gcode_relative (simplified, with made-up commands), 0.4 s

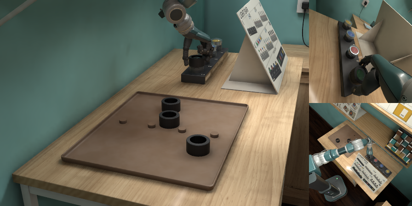R 4 -677 78, -1 0 -100, -93 36 1, 72, tips 15 3 124, 24 90 125, 6 90 125, -10 40 64, -22 39 58. Base. Camera 1167 64 494, -71 -58 -39, -62 78 -3

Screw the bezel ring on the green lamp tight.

G91 G1 X-1.2 Y0.8 Z11.6 A0.6 B1.5 C22.4 S72.0
M100 (ring) 0.1 0.3 0.2
M100 (little) 0.7 0.2 1.3
